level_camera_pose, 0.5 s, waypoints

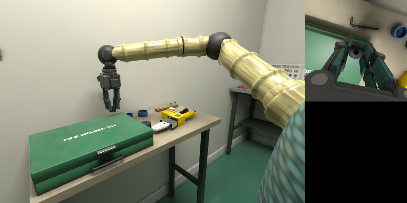R -198 225 723, -2 100 0, 79 1 61, 28. Base. Camera 1142, -1 28 96, 100 2 0
R450556431498600500579501561028 B500500500

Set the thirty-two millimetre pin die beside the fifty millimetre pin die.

R477567443499600500579501561000
